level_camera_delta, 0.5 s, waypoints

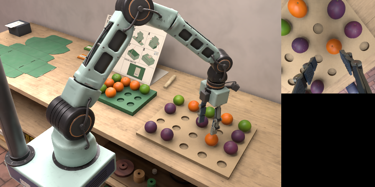R 266 738 873, -1 100 1, 45 1 -89, 67. Base. Camera 842, 0 56 83, 100 0 0

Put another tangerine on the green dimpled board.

R522512484500504499500 B500500500
